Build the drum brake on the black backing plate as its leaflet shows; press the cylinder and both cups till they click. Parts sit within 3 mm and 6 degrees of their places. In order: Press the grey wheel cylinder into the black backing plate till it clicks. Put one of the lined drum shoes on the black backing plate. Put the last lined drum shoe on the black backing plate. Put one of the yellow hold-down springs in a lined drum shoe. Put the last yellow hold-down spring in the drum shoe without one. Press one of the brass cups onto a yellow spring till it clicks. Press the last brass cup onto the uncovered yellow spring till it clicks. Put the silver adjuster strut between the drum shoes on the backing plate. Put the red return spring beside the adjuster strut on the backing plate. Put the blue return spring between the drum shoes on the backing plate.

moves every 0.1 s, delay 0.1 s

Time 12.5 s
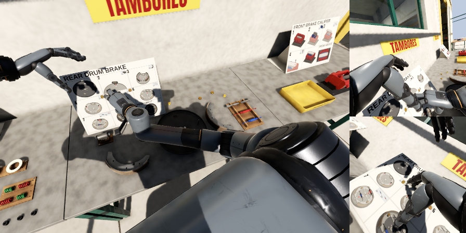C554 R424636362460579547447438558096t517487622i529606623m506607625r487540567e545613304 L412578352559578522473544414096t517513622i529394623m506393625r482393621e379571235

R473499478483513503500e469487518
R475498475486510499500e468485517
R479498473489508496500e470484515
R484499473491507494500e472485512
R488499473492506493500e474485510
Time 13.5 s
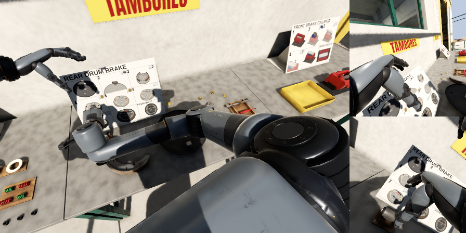C554 R410637337483595528467468589096t517487622i529606623m506607625r487540567e517598317 L412578352559578522473544414096t517513622i529394623m506393625r482393621e379571235

R501500491499502495500e491493502
R501500494499501496500e494495502
R501500497500501498500e497497501
hold
hold
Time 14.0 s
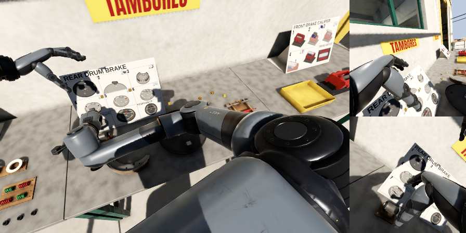C554 R411637334490596528468471590096t517487622i529606623m506607625r487540567e513595318 L412578352559578522473544414096t517513622i529394623m506393625r482393621e379571235

hold
R500509496t500505502i499495501m500494500
R500518494t500511502i499489501m500489500
R501520494t500511501i499489501m500488500
R501516495499500500500t500510500i499488500m500488500
R500510496t500511500i499488500m500488500
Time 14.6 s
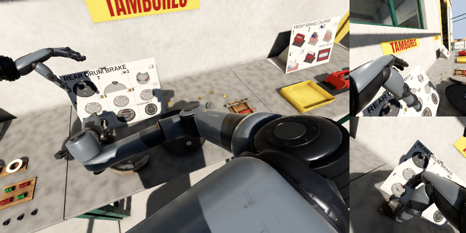C554 R411643332490596528468470590083t517497624i528595625m506597625r487540567e513597316 L412578352559578522473544414096t517513622i529394623m506393625r482393621e379571235

R500504498t500512500i499489500m500488500
Rt500513500i499490500m500489500
Rt500507500i500498500m500497500r500500499
Rt499500500i500499500m500499500r500499500
Rt500502500i500498500m500497500r500500501
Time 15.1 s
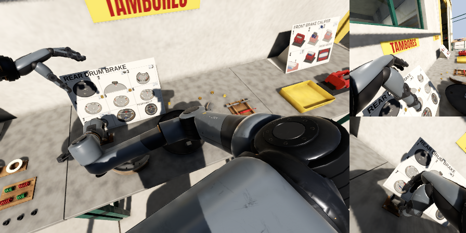C554 R411645331490596527467471590051t517513624i527580625m506581625r487540567e513598315 L412578352559578522473544414096t517513622i529394623m506393625r482393621e379571235

Rt500508499i500494499m500494499r500500499
Rt500501500i500498500m500498500r500501500
Rt500504500i500498500m500498500
Rt500498500i500501500m500501500
R500502501
R498510505500499500500i500501500m500501500
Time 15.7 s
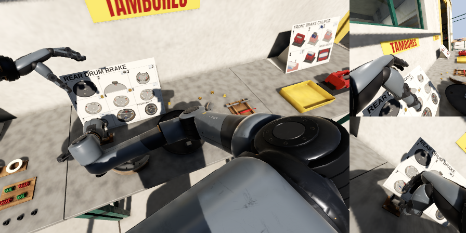C554 R411645331490596527468471590043t517517624i526577625m506577624r487541567e513598315 L412578352559578522473544414096t517513622i529394623m506393625r482393621e379571235

R495520508
R495524509500499500500e495500497
R496523508e495500497
R497517506e496501497
R499513503
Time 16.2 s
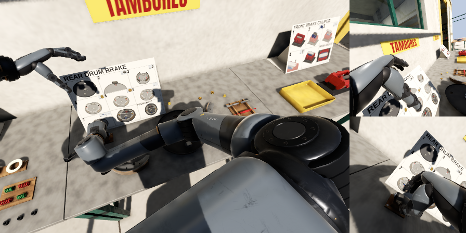C554 R409655335490596527466471590046t517515623i526578625m506578624r487541567e511598314 L412578352559578522473544414096t517513622i529394623m506393625r482393621e379571235

R500507502
hold
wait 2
Rt500505500i500495500m500495500
hold
Rt500505500i500495500m500495500
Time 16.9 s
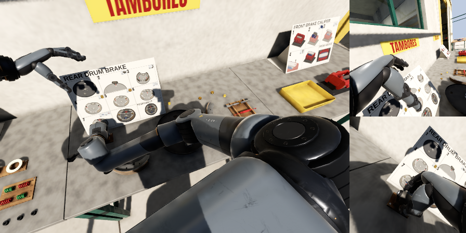C554 R409658336490596527466471590044t517516623i526577625m506577624r487541567e510599313 L412578352559578522473544414096t517513622i529394623m506393625r482393621e379571235

Rt500504500i500495500m500495500
Rt500503500i500495500m500495500
Rt500503500i500495500m500495500
Rt500504500i500495500m500495500
Ri500495500m500495500
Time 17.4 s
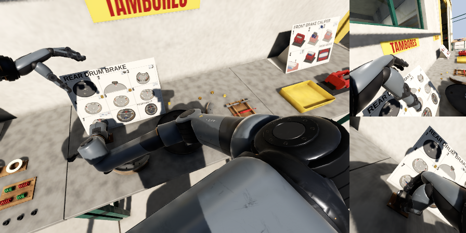C554 R409658336490596527466471590029t517522623i525569625m506568624r487541567e510599313 L412578352559578522473544414096t517513622i529394623m506393625r482393621e379571235

Rt500504500i500495500m500495500
Rt500504500i500501500m500501500
Rt500503499i500498499m500498499
Rt501511497i499493498m500494497r500500498
Rt502519495i499488497m500489496r500500497
Rt502522493i499488496m500488495
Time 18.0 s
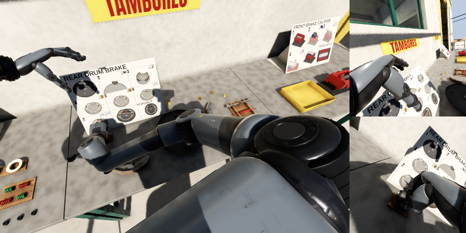C554 R409658336490596527466471590021t517527623i525564624m506564624r487541566e510599313 L412578352559578522473544414096t517513622i529394623m506393625r482393621e379571235

Rt502522493i499488496m500489496r500500497
Rm500489496r500500497
Rr500500497
Rr500500497
hold
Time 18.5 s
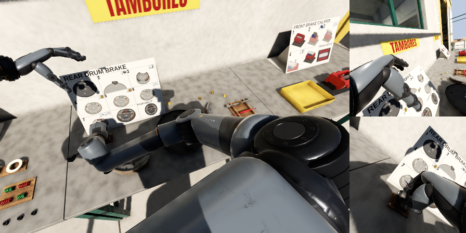C554 R409658336490596527466471590020t517527623i525564624m506564624r487541561e510599313 L412578352559578522473544414096t517513622i529394623m506393625r482393621e379571235

R500495500r500501497
R500487500
R500473500
R501459500r500501498
R509454502e510489516 L501499499
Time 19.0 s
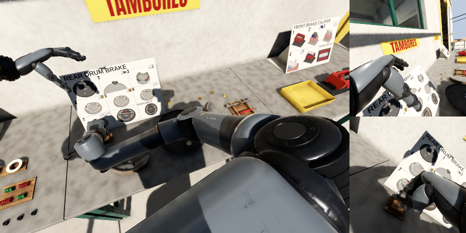C554 R409650336490596527466471590020t517527623i525564624m506564624r487542558e511598314 L412578352559578522473544414096t517513622i529394623m506393625r482393621e379571235

R521457506e520489520
R534468512e533493519
R545483516e544497516
R552495517e550498512
R553499518e552496509
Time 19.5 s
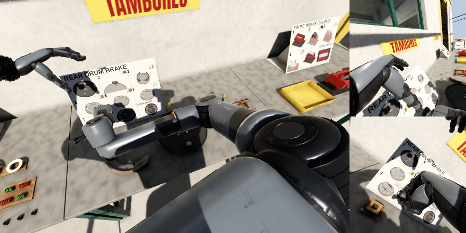C554 R425634341489596527466471590020t517527623i525564624m506564624r486543556e525594323 L412578352559578522473544414096t517513622i529394623m506393625r482393621e379571235

R552500517501501499500e552493506
R552500517e552491503
R552500517e553487501
R552500517e553482498
R552499517500501500500e551478495
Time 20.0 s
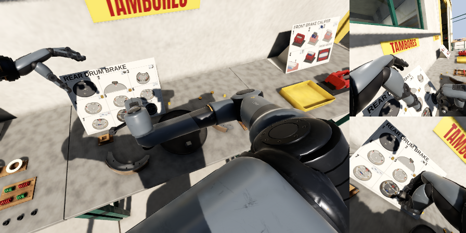C554 R453634350490596527467471590020t517527623i525564624m506563624r486543556e554590326 L412578352559578522473544414096t517513622i529394623m506393625r482393621e379571235

R552499517e549475493
R552500517e547471490
R551499517e544467487
R551500517e541464485
R549503516e534464485
